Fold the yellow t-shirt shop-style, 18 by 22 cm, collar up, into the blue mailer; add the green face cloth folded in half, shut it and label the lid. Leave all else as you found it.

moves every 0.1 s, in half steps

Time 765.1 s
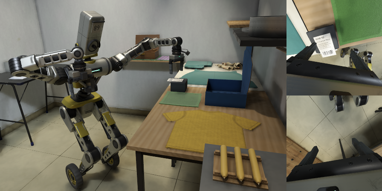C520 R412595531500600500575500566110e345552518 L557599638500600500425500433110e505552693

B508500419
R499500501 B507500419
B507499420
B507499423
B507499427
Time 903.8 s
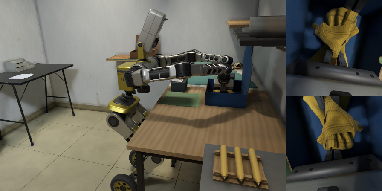C520 R620628579513594531594498467004e548568532 L631627599487592463405499531015e591577675

R484502502496500502500 L500508497
R486502503494500500500 L500508497501500499500
R485500505496502499500 L500508497501500499500
R485500505496502499500 L500508497503498500500
R483500503 L500508497504498498500
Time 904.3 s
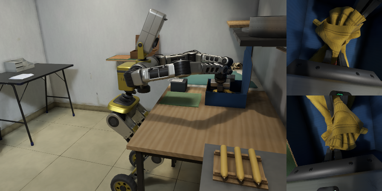C520 R616628580513595527594497466004e547566530 L630629598488593465405499531015e591577673

R483500503496500502500 L501508499
R483500503494500500500 L501506499503500500500
R483500506496500499500 L500506500503500500500e501494493
R485500505496500499500 L500506500
R490500502
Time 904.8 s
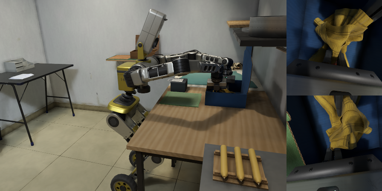C520 R612628582514596523594495466004e545563529 L630630598489594467405499531015e591577672

hold
hold
hold
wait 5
R496500502500500500510
R493500502500500500514
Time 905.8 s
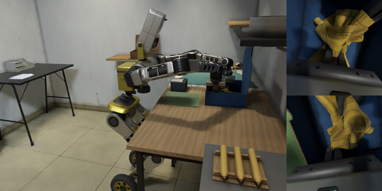C520 R611628582513597522594495466017e545562529 L631630598489594467405499531015e591577672

R494498500
R497500500
R497500497499500501500 L501500501501500499500
R497498494496500504500 L503500506504500498500
R497494489495498506500 L502498510
